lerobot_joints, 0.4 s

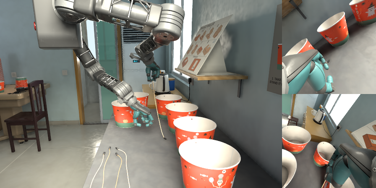R joints 75 29 -100 110 37 -58 65, 474 32 277, 1 1 -100, 85 53 1, 0, tips 18 38 105, 19 54 107, 7 45 63, -10 43 56. L joints 26 11 -85 90 -5 -62 63, 345 -118 73, 0 0 -100, -88 47 0, 12, tips 17 -28 106, 17 -66 108, 7 -44 74, -10 -40 66. Torso joints 555. Base. Camera -36 -962 453, 39 89 -21, 91 -41 -2
{"right_j1.pos": 75.3, "right_j2.pos": 28.6, "right_j3.pos": -99.9, "right_j4.pos": 109.9, "right_j5.pos": 37.3, "right_j6.pos": -58.3, "right_j7.pos": 65.1, "right_grip.pos": 0, "right_thumb_x.pos": 18.2, "right_thumb_y.pos": 37.9, "right_thumb_z.pos": 105.4, "right_index_x.pos": 19.1, "right_index_y.pos": 54.4, "right_index_z.pos": 106.8, "right_middle_x.pos": 6.7, "right_middle_y.pos": 45.5, "right_middle_z.pos": 62.8, "right_ring_x.pos": -10.1, "right_ring_y.pos": 43.2, "right_ring_z.pos": 56.0, "left_j1.pos": 26.5, "left_j2.pos": 11.4, "left_j3.pos": -84.8, "left_j4.pos": 90.5, "left_j5.pos": -5.3, "left_j6.pos": -62.2, "left_j7.pos": 62.9, "left_grip.pos": 12, "left_thumb_x.pos": 17.3, "left_thumb_y.pos": -28.2, "left_thumb_z.pos": 106.2, "left_index_x.pos": 17.4, "left_index_y.pos": -65.8, "left_index_z.pos": 107.9, "left_middle_x.pos": 6.5, "left_middle_y.pos": -43.7, "left_middle_z.pos": 74.0, "left_ring_x.pos": -10.1, "left_ring_y.pos": -40.4, "left_ring_z.pos": 66.0, "t1.pos": 555.2, "forward.pos": 0.0, "left.pos": 0.0, "turn_left.pos": 0.0}

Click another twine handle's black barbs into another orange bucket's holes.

{"right_j1.pos": 74.9, "right_j2.pos": 26.2, "right_j3.pos": -99.6, "right_j4.pos": 109.2, "right_j5.pos": 37.3, "right_j6.pos": -58.6, "right_j7.pos": 64.6, "right_grip.pos": 0, "right_thumb_x.pos": 19.3, "right_thumb_y.pos": 52.0, "right_thumb_z.pos": 99.5, "right_index_x.pos": 23.9, "right_index_y.pos": 35.4, "right_index_z.pos": 87.9, "right_middle_x.pos": 6.7, "right_middle_y.pos": 45.5, "right_middle_z.pos": 62.7, "right_ring_x.pos": -10.1, "right_ring_y.pos": 43.2, "right_ring_z.pos": 56.1, "left_j1.pos": 25.4, "left_j2.pos": 13.5, "left_j3.pos": -84.2, "left_j4.pos": 92.7, "left_j5.pos": -6.5, "left_j6.pos": -63.3, "left_j7.pos": 64.2, "left_grip.pos": 12, "left_thumb_x.pos": 16.5, "left_thumb_y.pos": -27.7, "left_thumb_z.pos": 106.7, "left_index_x.pos": 17.3, "left_index_y.pos": -65.5, "left_index_z.pos": 107.9, "left_middle_x.pos": 6.5, "left_middle_y.pos": -43.8, "left_middle_z.pos": 74.2, "left_ring_x.pos": -10.2, "left_ring_y.pos": -40.9, "left_ring_z.pos": 65.6, "t1.pos": 555.2, "forward.pos": 4.8, "left.pos": -2.5, "turn_left.pos": -1.6}
